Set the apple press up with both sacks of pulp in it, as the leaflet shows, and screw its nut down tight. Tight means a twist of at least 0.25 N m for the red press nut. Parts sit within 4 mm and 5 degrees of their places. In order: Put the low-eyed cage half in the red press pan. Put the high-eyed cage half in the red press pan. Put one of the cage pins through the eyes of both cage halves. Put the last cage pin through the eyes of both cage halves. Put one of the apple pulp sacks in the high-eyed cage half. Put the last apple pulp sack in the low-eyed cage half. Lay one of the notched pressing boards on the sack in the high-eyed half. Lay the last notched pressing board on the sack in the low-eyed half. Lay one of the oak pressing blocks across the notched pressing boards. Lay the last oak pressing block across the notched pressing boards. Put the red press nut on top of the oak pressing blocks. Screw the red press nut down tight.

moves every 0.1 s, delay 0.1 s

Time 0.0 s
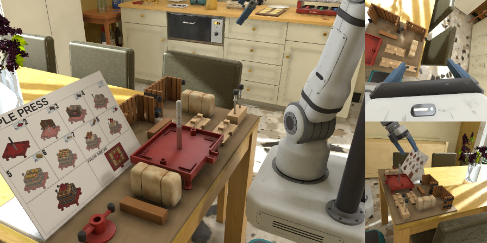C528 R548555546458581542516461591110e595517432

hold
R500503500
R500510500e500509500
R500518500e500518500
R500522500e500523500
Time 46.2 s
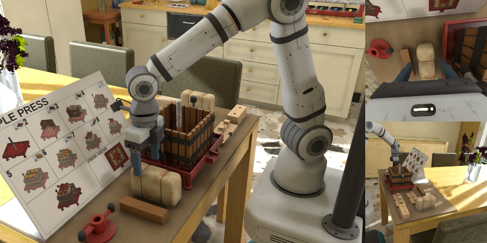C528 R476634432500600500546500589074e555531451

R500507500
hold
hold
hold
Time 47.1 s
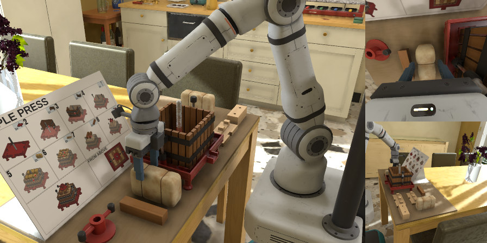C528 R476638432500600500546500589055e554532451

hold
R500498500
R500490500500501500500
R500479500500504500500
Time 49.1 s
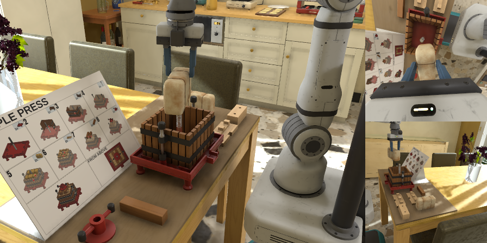C528 R500580460500600500597500477051e591525459

R524523529500517499500
R516532520500513500500
R509532510500507500500
R504524504
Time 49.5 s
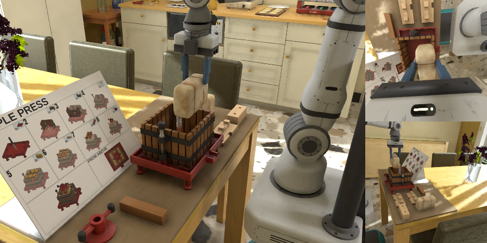C528 R508589471500600500590500456051e600526458

R501512501
R501503500
hold
hold
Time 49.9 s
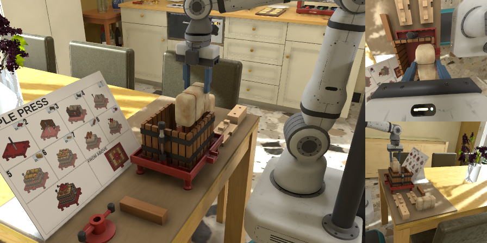C528 R510596472500600500589500454051e601526457

R496501501
R494504501
R495506501
R499508500
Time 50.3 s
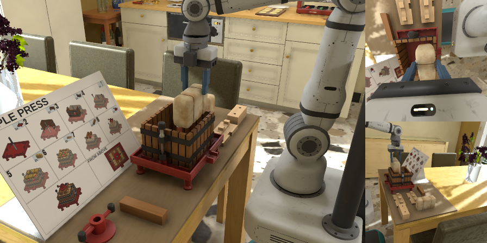C528 R508597472500600500589500454051e599526458

R500512500
R500516500
R500518500
R501519500
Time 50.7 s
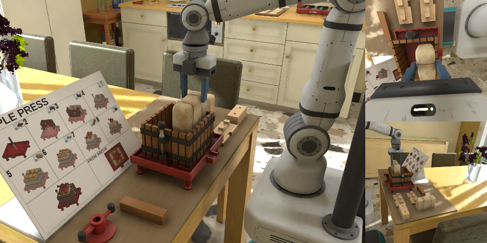C528 R508604472500600500589500454051e598526458

R500520500
R500520500
R500518499
R500514499
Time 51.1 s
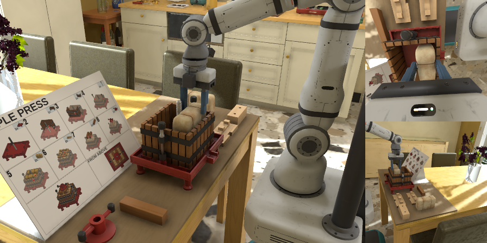C528 R508613472500600500589500454051e595526458

R500508500
R501503500
hold
hold
R500501500500500500514
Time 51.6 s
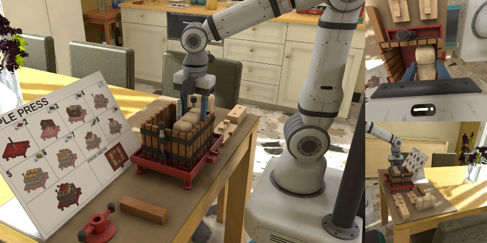C528 R508617472500600500589500454051e594526458

R500501500500500500507
hold
hold
R501500500
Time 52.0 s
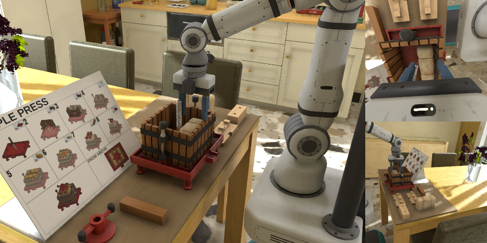C528 R508617472501600500589499454057e593526458

R501493500
R501483500500501501500
R502473504500505501500
R504469509500509500500
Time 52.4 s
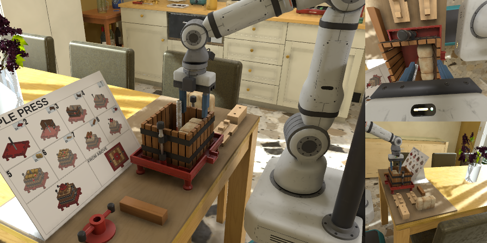C528 R508614472500600500589500454058e595526458

R507478520500513499500
R509490532500517500500
R510501542500521500500
R509507547501524500516
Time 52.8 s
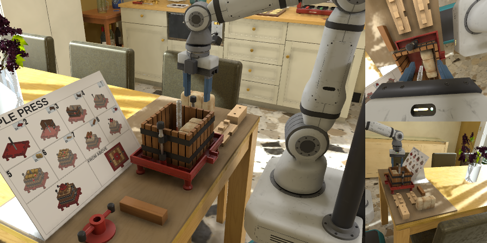C528 R511604480500600500579500438058e598526456

R508510548501526499500
R507510547500527499500
R506509546500527500500
R505509546501527500500
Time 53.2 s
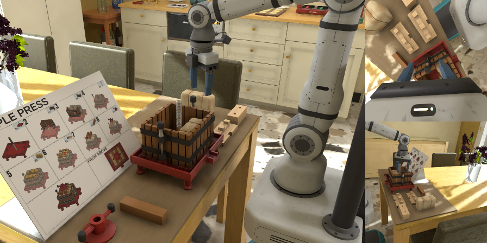C528 R514608500500600499550499414070e593526457

R505509546501527500500
R505509546501528500500
R505509547501528500500
R505509548501527500500
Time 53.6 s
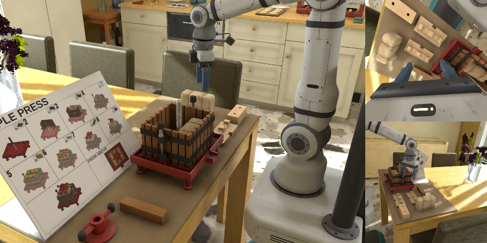C528 R516611517500600499518499402074e584526462

R504510551500526500500
R505510552500526500500
R505510551501524500500
R505509547501520500500
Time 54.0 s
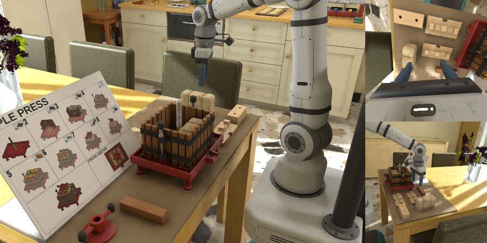C528 R519615541500600499473499404074e576527474

R503509536501514500500
R502509524501508499500
R501505511
R500502504500501500500
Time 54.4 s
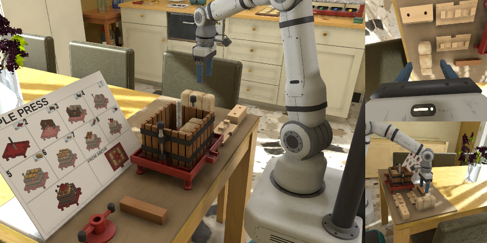C528 R520619556500600500453500412074e571530484

hold
hold
R500509499
R501518498501499500500
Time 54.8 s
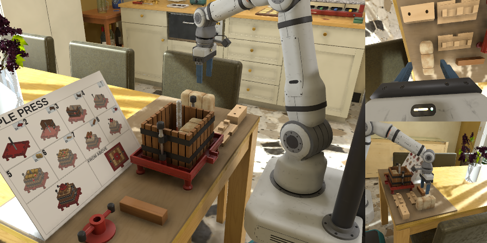C528 R520619557500600499452500412074e570530485

R501527498
R500531498500499500500
R500529499
R500522500
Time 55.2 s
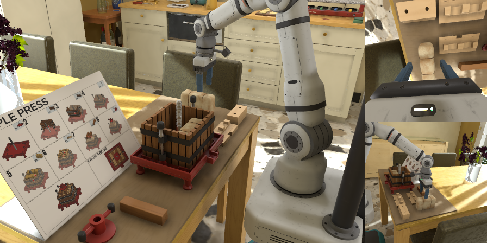C528 R521628557500600500453500412074e568531488

R500516500
R500512500
R500507500
hold
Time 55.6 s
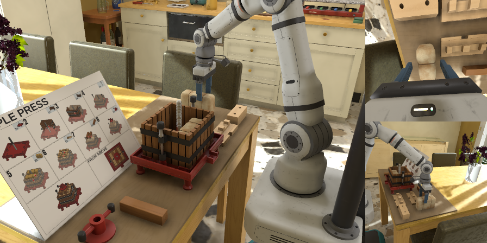C528 R520638557500600500453500412074e566533490

hold
hold
R500499499500500500464
hold
hold
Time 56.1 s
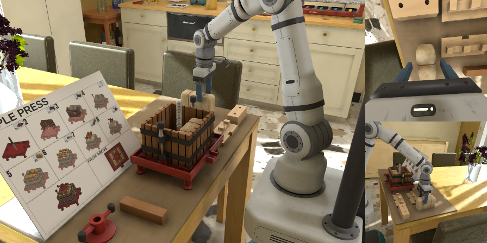C528 R520638556500600500453500412073e566533490

hold
hold
hold
R501500501
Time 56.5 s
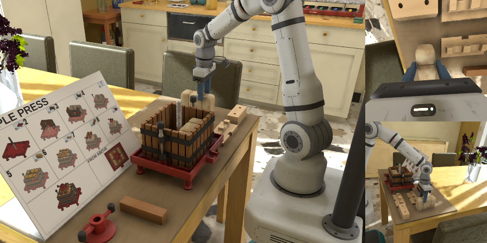C528 R520638556500600500453500412051e566533490

hold
R500495500500499500500
R500485500500498500500
R498471497501494501500
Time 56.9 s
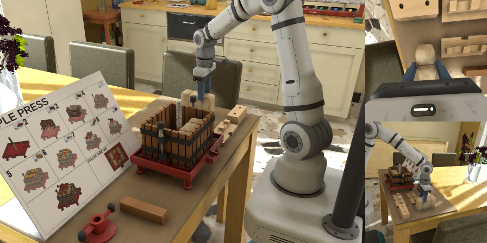C528 R521638556501600499453500412051e566533490

R496458493501488501500
R491449487500483500500
R485448481500479500500
R480453475500477501500
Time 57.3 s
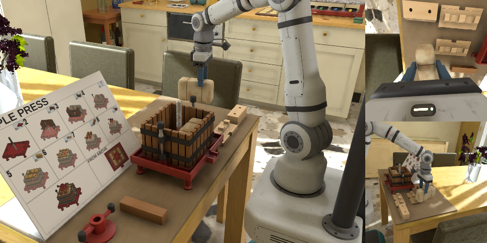C528 R519622553501600499468500405051e570530484

R476459469500475501500
R474466465500473501500
R473471461501472501500
R474476458500472501500
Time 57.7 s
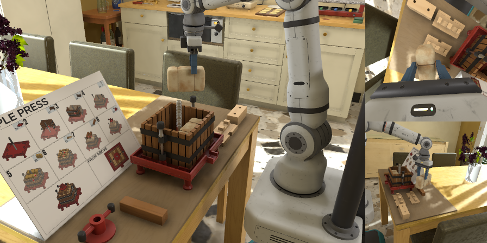C528 R508604539500600500510500401051e572528476

R476480456500472500500
R478484454500473500500
R480484450500473501500
R484485447499473501500
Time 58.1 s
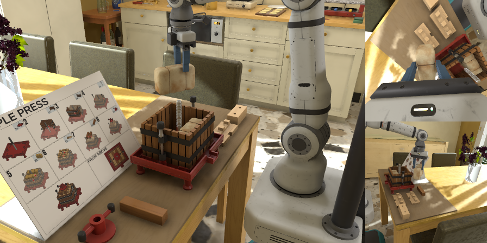C528 R498596520501600500549500413051e574527469

R487485446499474501500
R489485446499477501500
R490485446500479501500
R492491451500482500500
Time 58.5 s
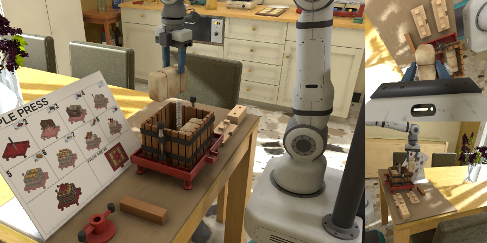C528 R493591500500600500575500433051e578526464

R494501460499486500500
R495511474499490500500
R497518486499494500500
R499516494499497501500
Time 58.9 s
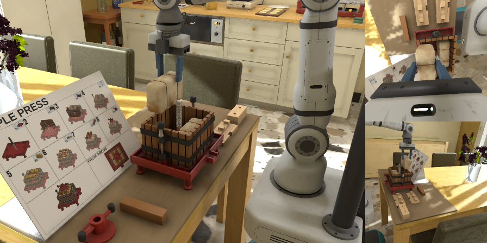C528 R490592483501600501588500452051e580526461

R500507498
hold
R500498500
hold
R502499499
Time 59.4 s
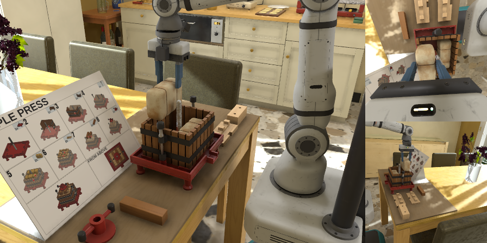C528 R489596482500600500589500454051e580526461

R505501497
R505503497
R503505499
R501509500
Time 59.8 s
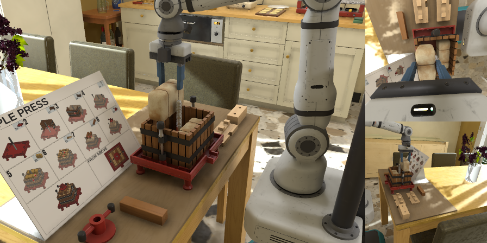C528 R491597481500600500589500454051e581526461

R500514500
R500518499
R500520500
R501520500
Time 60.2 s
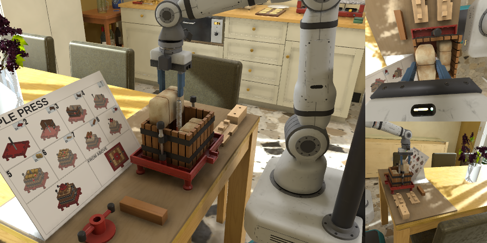C528 R491604481500600500589500454051e580526461

R501520500
R500519500
R500516500
R500512500
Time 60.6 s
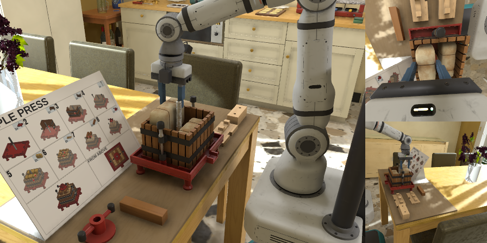C528 R491612481500600500589500454051e578526462

R501506499
hold
hold
R500501500500499499515
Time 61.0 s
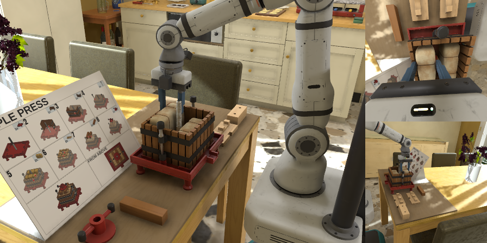C528 R491617481500600500589501454051e577526462

R500501500500499500507
R500501500499500500500
hold
R500496500
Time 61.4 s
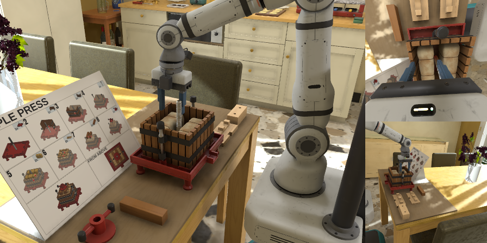C528 R491617481500600500589501454058e577526462

R500487500
R499482505
R497485513
R496493526501500499500
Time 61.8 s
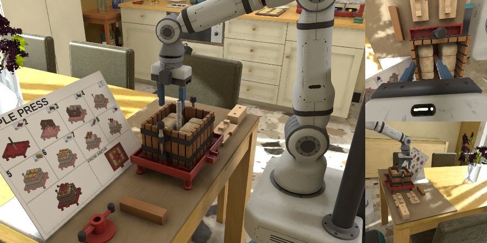C528 R491612482500600500589500454058e578526462

R497501539
R505507549506500497500
R516509553513500494500
R526513550518500491478
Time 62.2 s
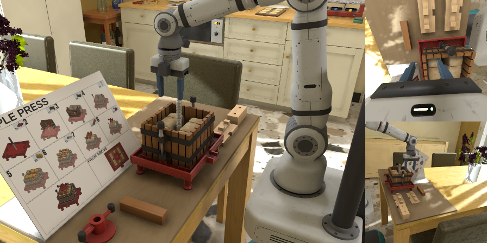C528 R490611494501600501589500454058e573527465

R533518545519500490500
R533526538518500491500
R528533530517500492500
R518535521514500493500
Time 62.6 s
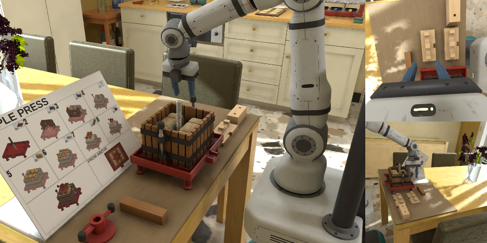C528 R503620516515595528589500454044e572527466

R509532511509500495500
R504522504505500498500
R502510501
R500502500501500500500
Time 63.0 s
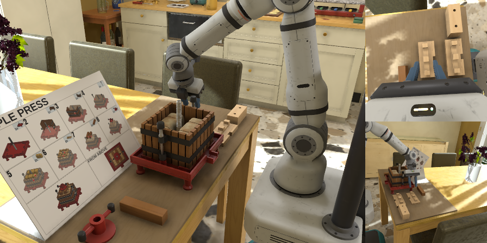C528 R508633522522589541589500454036e566528468

hold
hold
R502508503
R503517507
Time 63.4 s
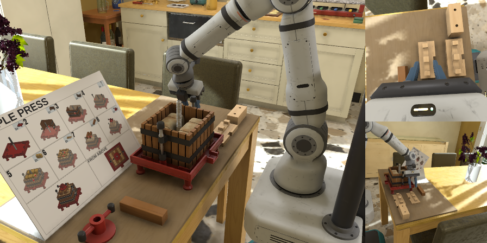C528 R508633522522588541589500454036e566528469

R503525509
R504528509
R504526508
R503521506
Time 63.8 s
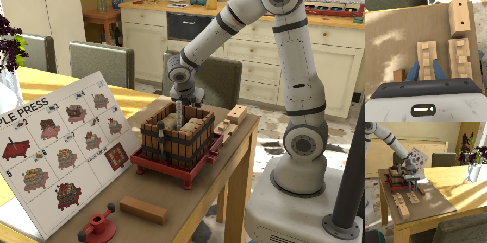C528 R510643526522588541589500454036e561530472

R502515504
R502511503
R501506501
hold
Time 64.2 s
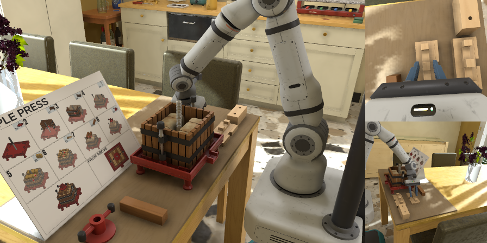C528 R511650528522588541589500454036e556532475

R500500500
hold
R500500500500500500473
hold
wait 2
